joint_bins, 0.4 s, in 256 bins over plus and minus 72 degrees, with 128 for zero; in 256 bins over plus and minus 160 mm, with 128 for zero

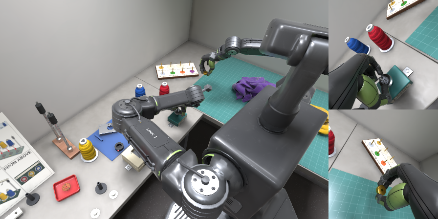R joints 113 82 -115 117 65 -60 49, 457 -383 140, -1 0 -100, 99 -12 -1, 17, tips 16 32 124, 24 64 125, 7 64 125, -10 43 56, -22 42 51. L joints 85 -1 -102 100 -133 85 -79, 414 -121 55, -1 1 -100, -99 12 1, 13, tips 17 -28 106, 17 -67 107, 7 -44 73, -10 -41 64, -22 -40 57. Torso joints 361. Base. Camera -17 401 782, 49 -49 -73, -69 -72 2

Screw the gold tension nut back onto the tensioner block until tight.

128 128 128 128 128 128 128 6 128 128 128 128 128 128 128 128 128 128 128 128 128 128 128 132 129 135 130 133 133 124 32 128 128 128 128 128 128 128 128 128 128 128 128 128 128 128 129 128 128 128
